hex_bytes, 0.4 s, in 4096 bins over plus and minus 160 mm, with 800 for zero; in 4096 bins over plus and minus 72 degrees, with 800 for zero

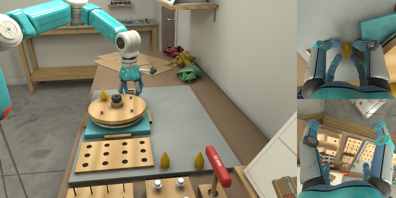R -270 104 202, 0 100 0, 40 0 92, 126, tips 0 -73 123, 72 0 123, 0 72 123, -72 0 123. L -74 389 809, 1 100 0, 60 0 -80, 36, tips 0 24 123, 24 0 123, 0 -25 123, -25 0 123. Base. Camera 425, -1 45 89, 100 2 0

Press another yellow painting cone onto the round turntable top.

8008008008008008000008008008008008008008008008008008008007FB80080B800800800D238007AD8097BF80080280085A80A83E800806800800800
